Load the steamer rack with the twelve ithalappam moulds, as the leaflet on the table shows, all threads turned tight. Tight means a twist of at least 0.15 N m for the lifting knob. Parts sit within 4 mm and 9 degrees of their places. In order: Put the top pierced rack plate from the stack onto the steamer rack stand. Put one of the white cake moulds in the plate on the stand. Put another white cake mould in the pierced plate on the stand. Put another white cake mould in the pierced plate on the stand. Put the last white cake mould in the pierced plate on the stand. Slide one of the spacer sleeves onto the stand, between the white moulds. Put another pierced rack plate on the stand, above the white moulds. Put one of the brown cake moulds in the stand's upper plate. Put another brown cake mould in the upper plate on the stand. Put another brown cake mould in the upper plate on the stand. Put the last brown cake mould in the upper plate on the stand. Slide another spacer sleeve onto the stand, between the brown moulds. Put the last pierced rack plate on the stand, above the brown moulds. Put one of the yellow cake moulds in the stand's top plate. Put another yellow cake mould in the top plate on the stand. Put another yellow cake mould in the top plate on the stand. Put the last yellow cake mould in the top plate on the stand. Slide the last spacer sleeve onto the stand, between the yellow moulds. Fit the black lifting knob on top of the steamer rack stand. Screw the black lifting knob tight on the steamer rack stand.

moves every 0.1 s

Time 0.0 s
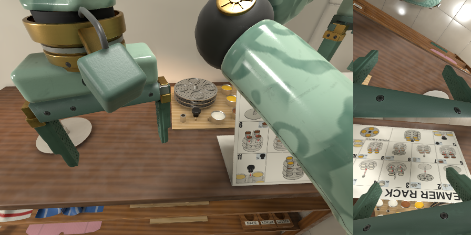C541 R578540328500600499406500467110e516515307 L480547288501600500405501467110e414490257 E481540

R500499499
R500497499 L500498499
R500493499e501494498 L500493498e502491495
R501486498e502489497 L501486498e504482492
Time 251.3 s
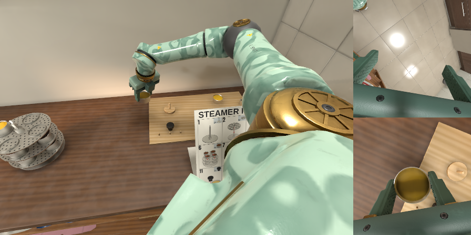C546 R459614391477594525574500567054e539542357 L405574233487586451444453432110e400496196 E447546

R473488485500501501500
R482491490
R491495495
R497498498500500500500
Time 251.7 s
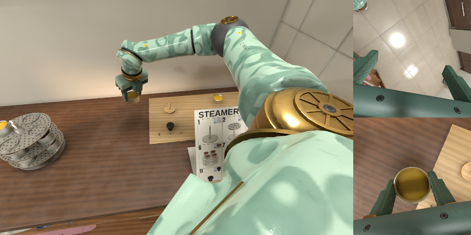C546 R451611387477594525575501566054e532541357 L405574233487586451444453432110e400496196 E447546

hold
hold
hold
B503502502
B507507505
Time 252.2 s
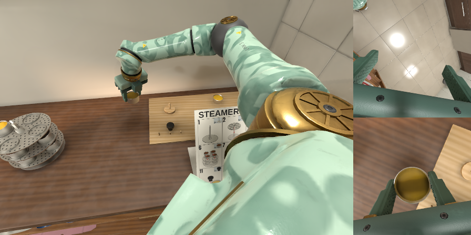C546 R451611387477594525575501566054e532541357 L405574233487586451444453432110e399496196 E447546

B512511508
B517515510
B520519513
B523522515
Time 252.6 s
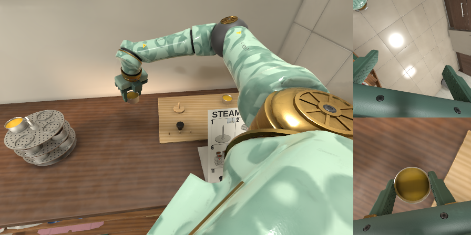C546 R451611387477594525575501566054e530541357 L405574233487586451444453432110e398496195 E447546

B524523516
B525523516
B524522515
B522521514
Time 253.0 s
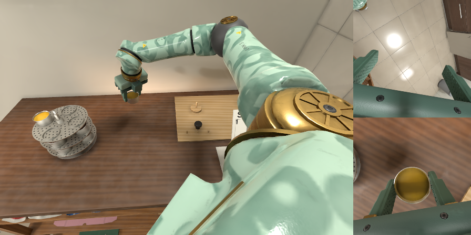C546 R451611387477594525575500566054e532541357 L405575233487586451444453432110e400496196 E447546

B519518512
B515514509
B510509506
B505505503
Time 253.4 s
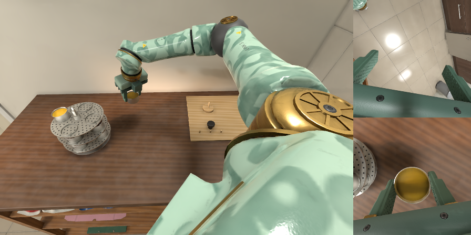C546 R451611387477594525575500566054e533541358 L405575233487586451444453432110e400496196 E447546

B504503502
B506504504
B510507506
B514510508
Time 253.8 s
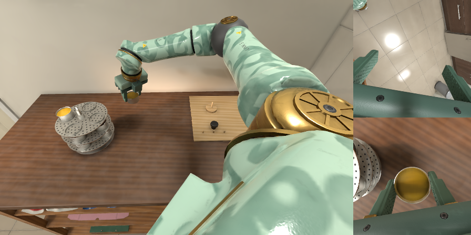C546 R450611387477594525575501566054e532541357 L405574233487586451444453432110e399496196 E447546

B519513511
B522516513
B524518514
B525518514
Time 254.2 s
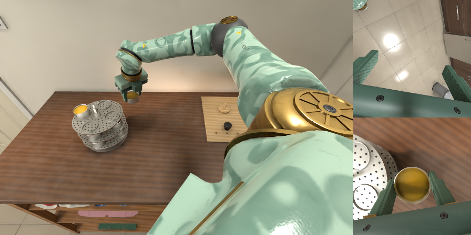C546 R451611387477594525575501566054e532541357 L405574233487586451444453432110e400496196 E447546

B525518514
B524518514
B523517513
B520515512
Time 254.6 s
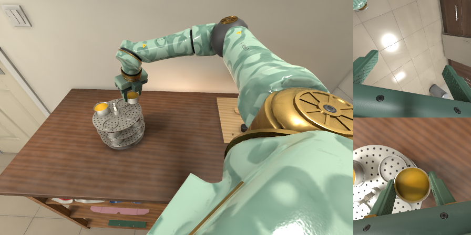C546 R451611387477594525575500566054e532541357 L405574233487586451444453432110e400496196 E447546

B517512510
B512509507
B508505504
hold
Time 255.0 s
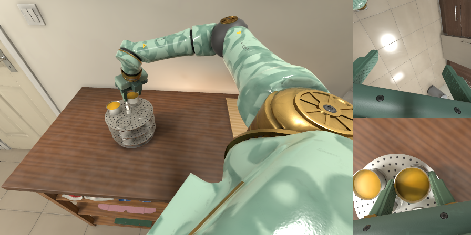C546 R451611387477594525575500566054e533541357 L405575233487586451444453432110e400496196 E447546

hold
hold
hold
hold
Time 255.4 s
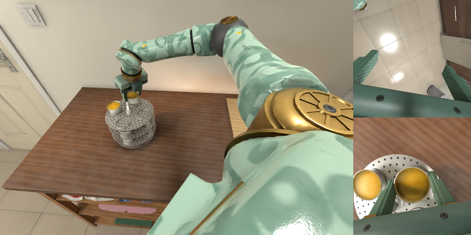C546 R451611387477594525575501566054e532541357 L405574233487586451444453432110e400496196 E447546

R501504502
R503508503
R503510502
R502509501
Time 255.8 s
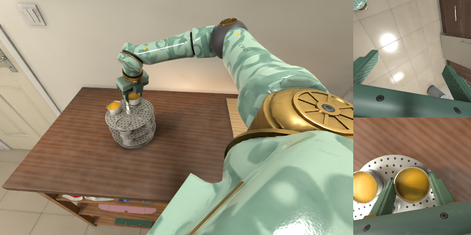C546 R451613387477594525575500566054e532542357 L405574233487586451444453432110e400496196 E447546

R501506500
R500501500
hold
hold
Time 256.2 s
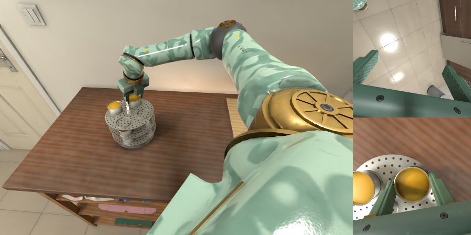C546 R452615388477594525575500566054e532543357 L405574233487586451444453432110e400496196 E447546

R500500500500500500512
hold
R501498499
R503492496
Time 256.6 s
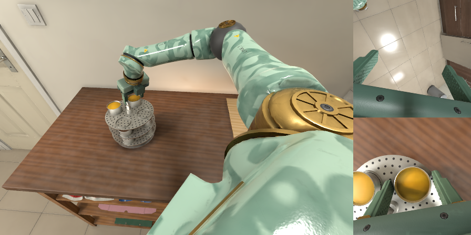C546 R452615388477594525575500566066e532543357 L405574233487586451444453432110e400496196 E447546

R507485493
R513476492500501500500
R521473496
R529486511500503500500
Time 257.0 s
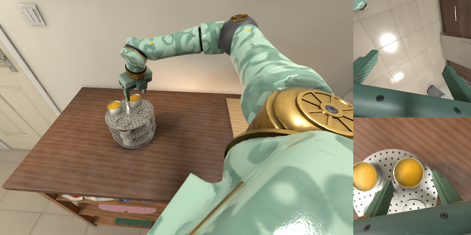C546 R457607385477594526575500566066e539539357 L405574233487586451444453432110e400496196 E447546

R534504528500505500500
R536515538499506500500
R536518541500506500500
R535518540500507500500
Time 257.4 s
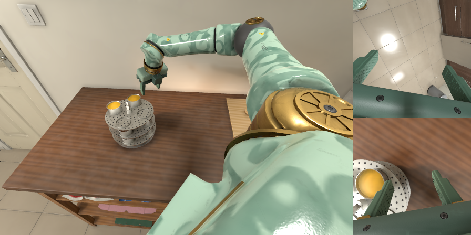C546 R469610397479594527580501561066e547542356 L405574233487586451444453432110e400496196 E447546

R535519540500507500500
R535519540501506499500
R535519540501506499500
R533521539501506500500
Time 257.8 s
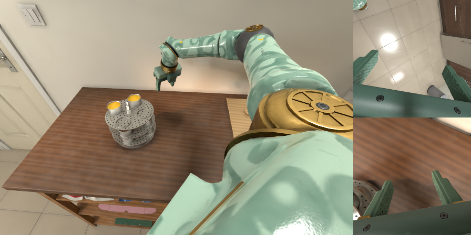C546 R484618414482594529585500553066e548546356 L405574233487586451444453432110e400496196 E447546

R530526535501505500500e487511501
R521533524501504500500
R511536513
R503533504
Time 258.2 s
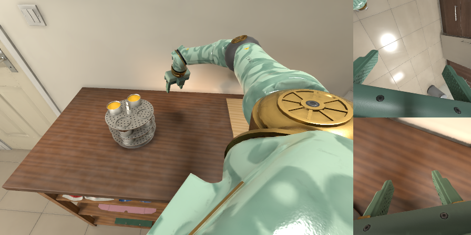C546 R495633428484594530588500547066e542552356 L405575233487586451444453432110e400497196 E447546

R500523501
R500512499
R500504499
hold
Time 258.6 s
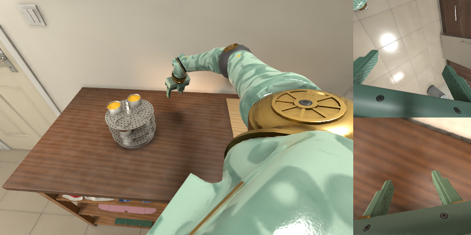C546 R495639428484594530588500547066e539556356 L405575233487586451444453432110e400496196 E447546

hold
hold
hold
B497497497
B490492491
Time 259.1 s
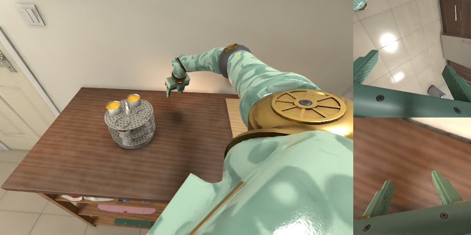C546 R495639428484594531588500547066e539556356 L405575233487586451444453432110e400496196 E447546

B483487484
B476482478
B471478473
B467475470
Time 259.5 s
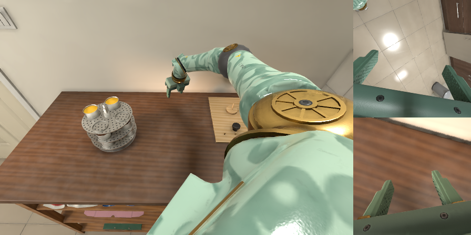C546 R495639428484594531588500547066e539556356 L405575233487586451444453432110e400497196 E447546

B466473468
B465473468
B466475469
B470477472
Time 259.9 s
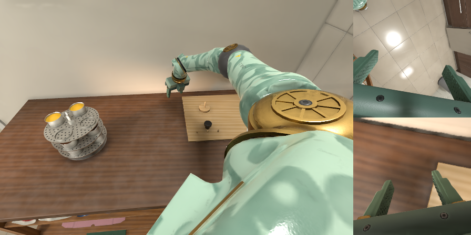C546 R495639428484594530588500547066e539556355 L405575233487586451444453432110e399496196 E447546

B475480477
B481485482
B488490488
R498499499 B494495495
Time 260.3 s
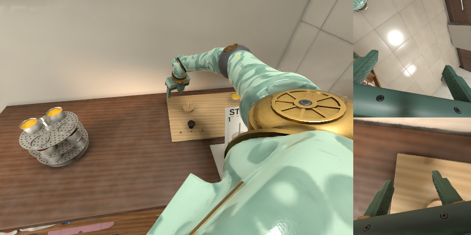C546 R494639428484594530588500547066e538556356 L405574233487586451444453432110e399497196 E447546

B496496496
B492491491
B487484485
B483479480
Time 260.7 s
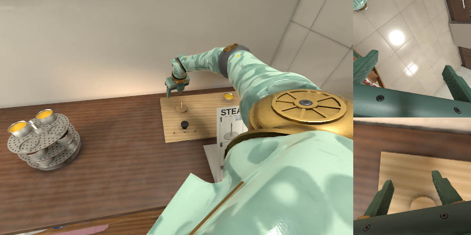C546 R495639428484594531588500547066e537556356 L405575233487586451444453432110e399497195 E447546

B479474475
B475471472
B473469470
B473468470
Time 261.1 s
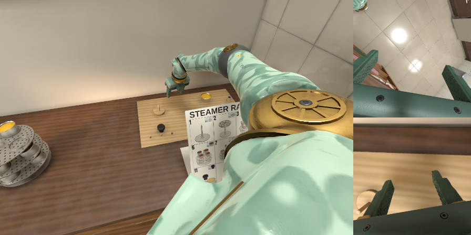C546 R495639428484594531588500547066e536556356 L405575233487586451444453432110e398497194 E447546

B474469470
B476471472
B479475476
B483480481
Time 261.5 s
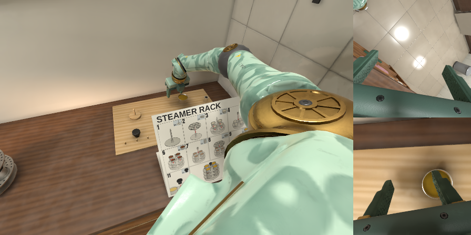C546 R494639428484594530588500547066e539556356 L405574233487586451444453432110e399496196 E447546

B488485486
B493491492
hold
hold
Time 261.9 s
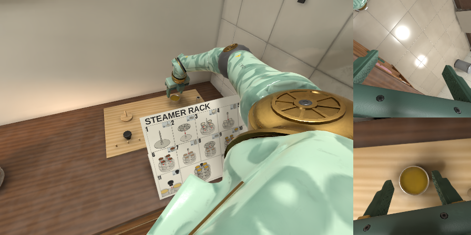C546 R494639428484594530588500547066e539556356 L405574233487586451444453432110e399496196 E447546

hold
hold
hold
hold
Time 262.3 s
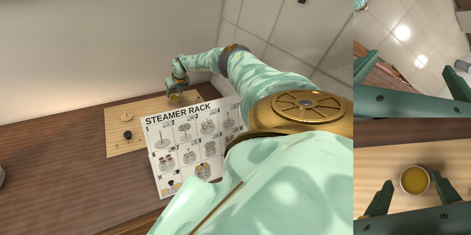C546 R495639428484594530588500547066e539556356 L405575233487586451444453432110e399496196 E447546

hold
R501507500
R502516501
R502522501
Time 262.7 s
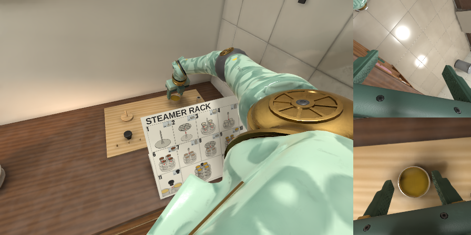C546 R495644428484594530588500547066e537558355 L405575233487586451444453432110e400496196 E447546

R500520500
R500512500
hold
hold
hold
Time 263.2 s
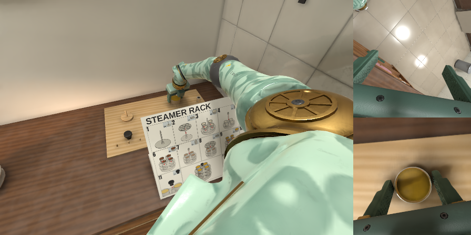C546 R495648428484594530588500547066e534563354 L405575233487586451444453432110e400496196 E447546

hold
R500500499500500500484
hold
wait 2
R500499500500500500494
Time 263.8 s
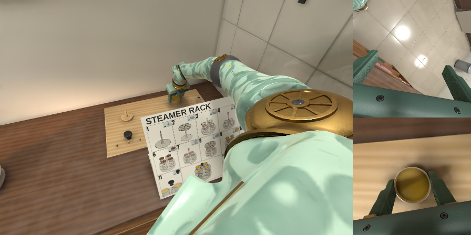C546 R495648428484594531588500547054e534563354 L405575233487586451444453432110e400497196 E447546

R498493497
R495486494
R489480484500499500500
R482477473500497500500
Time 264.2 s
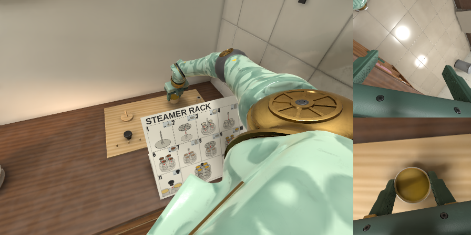C546 R494645426484594531588500547054e538558355 L405575233487586451444453432110e400496196 E447546

R475477465499496500500
R471478460499496500500
R469479458499496500500
R469479457500496500500
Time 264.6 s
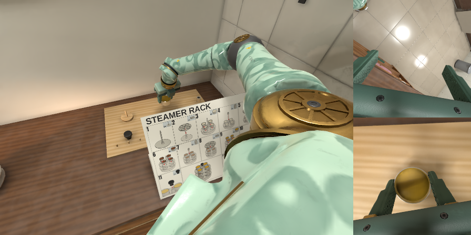C546 R481634409482594530585500552054e545550356 L405575233487586451444453432110e400496196 E447546

R469480457500496500500
R468480457499496500500
R467480457499496500500e489489502
R467480457499496500500
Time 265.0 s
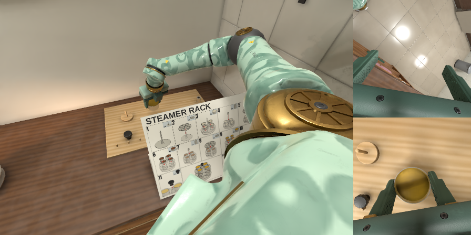C546 R470627394480594528583500556054e543546357 L405575233487586451444453432110e400496196 E447546

R468480457500496500500
R469481457500496500500
R468480457500496500500
R469481458499496499500
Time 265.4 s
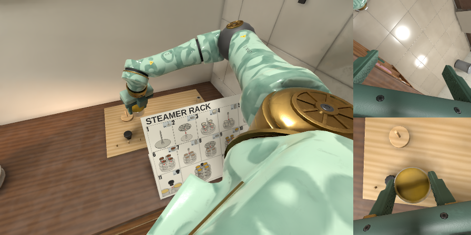C546 R455618373479594527579500562054e536543357 L405575233487586451444453432110e400497196 E447546

R471482462500496500500
R475484466500497500500e474490498
R481487474500497500500
R486491482
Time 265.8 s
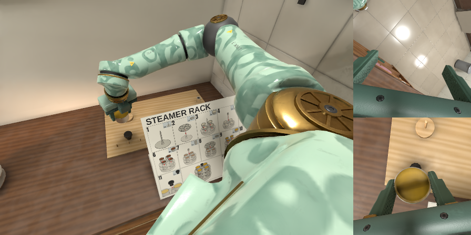C546 R444612359478594526576499565054e525540357 L405575233487586451444453432110e400497196 E447546

R493496490
hold
hold
hold
hold
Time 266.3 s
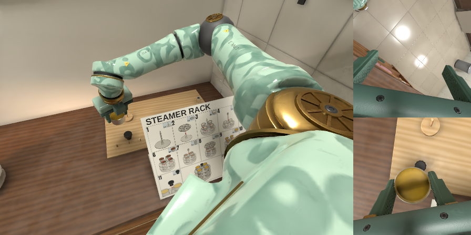C546 R442611357478594526575500566054e523539357 L405575233487586451444453432110e399497196 E447546

hold
R501500500
hold
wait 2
B501502502
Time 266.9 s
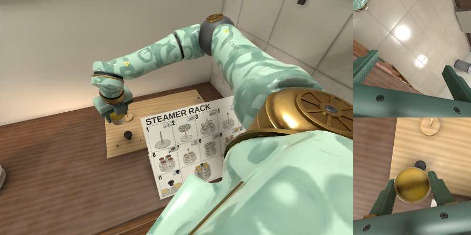C546 R443611357478594526575500566054e524539357 L405575233487586451444453432110e399497196 E447546

B505508507
B511516514
B517523521
B520529526
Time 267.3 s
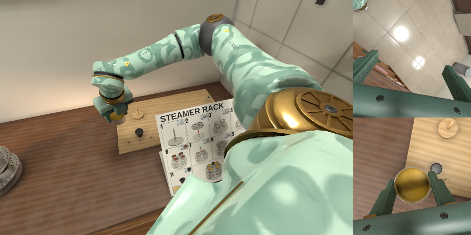C546 R443611357478594526575500566054e526539357 L405575233487586451444453432110e401497198 E447546

B522531528
B521531528
B519528525
B515522519
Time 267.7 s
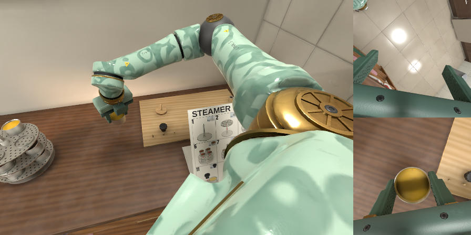C546 R443611357478594526575500566054e524539357 L405575233487586451444453432110e400497196 E447546

B510514512
B505506506
B505505505
B509509510
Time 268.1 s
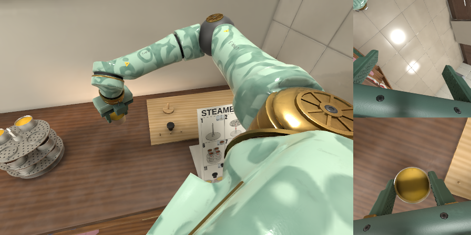C546 R442611357477594526575500566054e523539356 L405575233487586451444452432110e399497196 E447546

B514515516
B519520520
B522523523
B523524525
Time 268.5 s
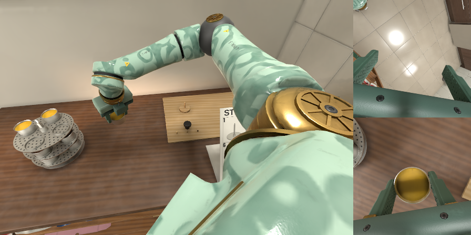C546 R443611357478594526575500566054e527539357 L405575233487586451444453432110e401497198 E447546

B522524525
B521522522
B518518518
B513513514
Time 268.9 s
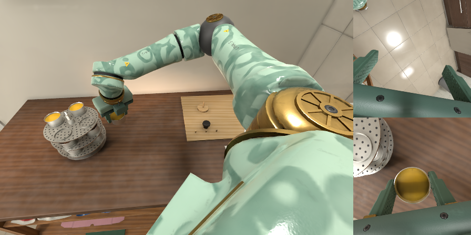C546 R443611357478594526575499566054e526539357 L405576233487586451444453432110e401497197 E447546

B507507508
B504504504
B505505505
B510508510
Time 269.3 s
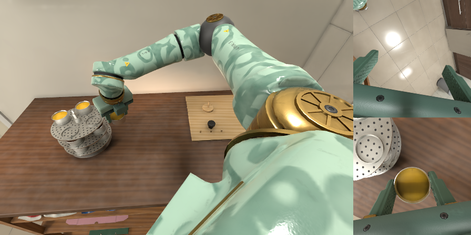C546 R442611357477594526575500566054e524539357 L405575233487586451444453432110e399497197 E447546

B516512515
B520516519
B522518522
B524519523
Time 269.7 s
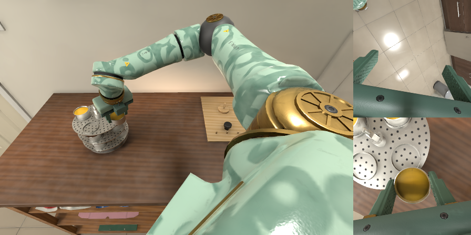C546 R443611357478594526575500566054e526539356 L405575233487586451444453432110e401497197 E447546

B524519523
B522518522
B520516519
B516513515
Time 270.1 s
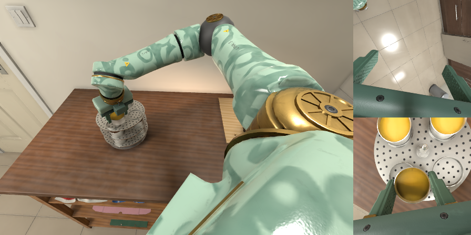C546 R443611357478594526575500566054e526539357 L405575233487586451444453432110e401497197 E447546

B511509510
B505504505
hold
hold
